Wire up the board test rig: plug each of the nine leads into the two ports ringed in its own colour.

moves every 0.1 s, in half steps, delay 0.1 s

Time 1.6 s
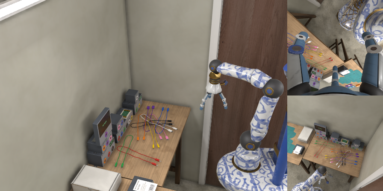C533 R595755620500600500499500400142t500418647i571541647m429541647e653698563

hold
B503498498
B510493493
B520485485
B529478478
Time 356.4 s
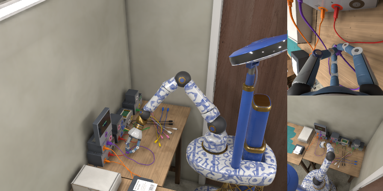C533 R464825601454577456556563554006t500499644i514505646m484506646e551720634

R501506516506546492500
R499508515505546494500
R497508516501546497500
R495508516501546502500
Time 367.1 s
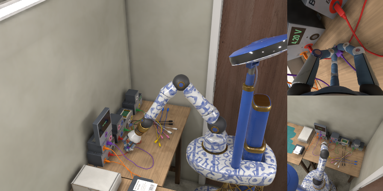C533 R459832616442582504581558494006t500499643i515506645m485506646e546718621

R500502500t500499500i501500500m499500500
Ri501501500m499501500
Rt500498500i501501500m499501500
Rt500497500i501501500m499501500
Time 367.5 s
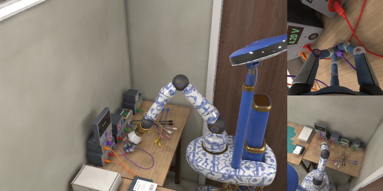C533 R459833615442581504581558494010t500498643i517507646m483507646e546719622

Rt500491501i504503500m496503500
Rt500484502i506506500m494505500
Rt500485503m495505500
Rt500489502i502503500m498503500
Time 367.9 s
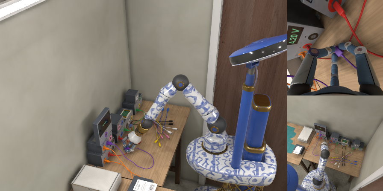C533 R459833615442581504581558494021t500490644i520509646m480509646e546719622

Rt500494502i499501501m501501501
R500498500t500497501i498500501m503500501
R500496500i497500501
R500492500i496499500
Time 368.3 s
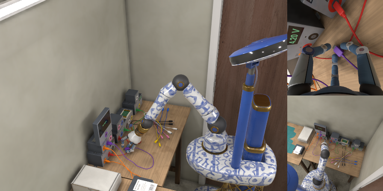C533 R459832615442581504581558494031t500478646i522512646m479511647e546719622

R503492501i498499500
R515494501502502506500m500500499
R525496500502502514500i501500500m499500500
R532496500500502521500
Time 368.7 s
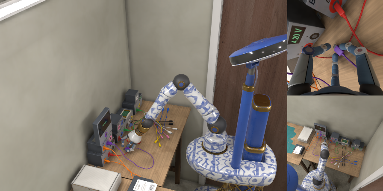C533 R460831615441581505581559495028t500478647i519511647m481511647e548718623

R530496497501502523500
R530496497501502523500
R529498497500502519500t500501500i499500500m501499500
R520498498500502513500t500504499i494497498m506497498
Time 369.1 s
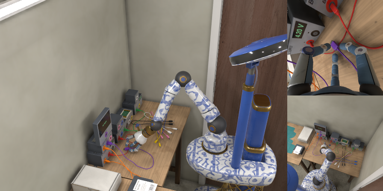C533 R466830615430571507571570494029t500478647i520511647m480511647e552722638

R510500499t500501500i499499500m501499500
hold
hold
R501500502
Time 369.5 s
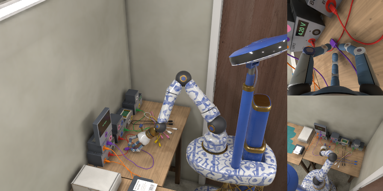C533 R469830615426567507567574494025t500480646i518510646m482510647e553723642

hold
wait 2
R495506504501492508500t500501499i498499499m502499499
R491512505500486515500t500505498i494497497m507496497
R493514504499488511500t500504500i496498500m504498500
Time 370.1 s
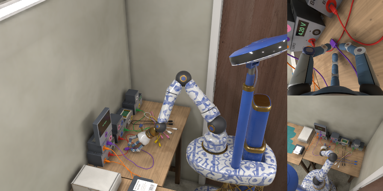C533 R469830615425566506565576495025t500479646i518510646m482510647e553725643

R496512501t500502500i497498499m504498499
R497508499t500499501i502501501m499501501
R500506500t500503501i497499501m503499501
R500504500i498499501
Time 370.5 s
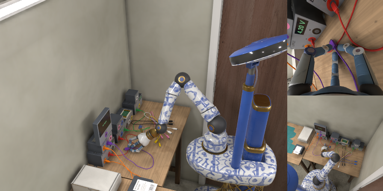C533 R468833615422562502562578498017t500483646i514508645m487508646e552730649

R500504500t500504501m503498501
Rt500505500i496498500m504497500
R498502501t500506500m505497500
Rt500506500i496499501m505498500
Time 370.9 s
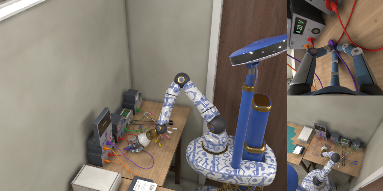C533 R468834615422562502562579498010t500487647i512506646m489506647e551731649

Rt500500499i496498501m505497500
Rt500499499i495498500m506497499
Ri494497499m507496498
R500496500i493497499m508496498
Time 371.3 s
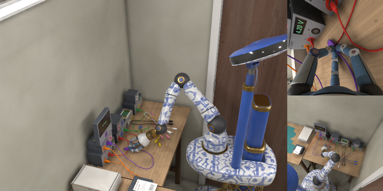C533 R467834615422562502562578498003t500490646i509504648m492504648e551731649

R498488501i493497499
R496478501i492497498m505499498
R496470499t500505498i490496494m511496494
R497466499t500510496i484493490m518492489
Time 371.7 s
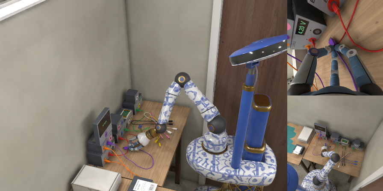C533 R467832615422562502562579498002t500489646i507502649m493502649e552729648

R500466500t500514493i479490485m523490484
R500474500i480491486m522490485
R500482500
R500490500
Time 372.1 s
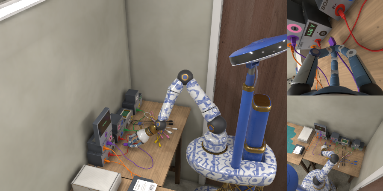C533 R467825615422562502562578498000t500493645i506501648m494501648e556723645

hold
R500498500501500502500
hold
hold
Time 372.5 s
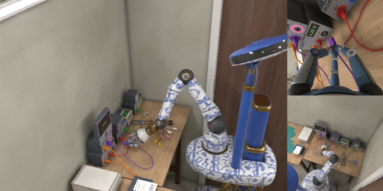C533 R467824615421562502562579499000t500493645i506501648m494501648e557722645

hold
R501488497500502500500
R503476495500504500500
R507458487500508500500
R509446481500512500500
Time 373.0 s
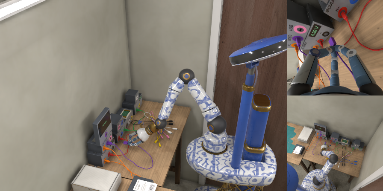C533 R467822615421561503561579498000t500493645i506501648m494501648e558720643

R510436472501514502500
R510430465501516502500
R506428460501516502500
R501426456501514504500
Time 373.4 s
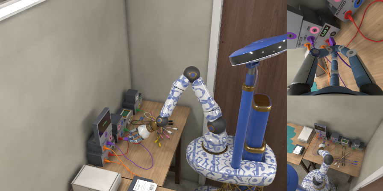C533 R469809610421561511560580492000t500493645i506501648m494501648e564710630

R493430452500512506500
R484436450498508507500
R468448453494502506500
R453460458490496507500
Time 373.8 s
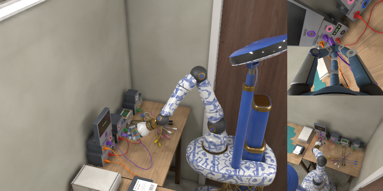C533 R467795600420558517556582487000t500493645i506501648m494501648e571703616

R444480469486492509500
R444494482485490507500
R452500494490492503500
R462500499494494502500
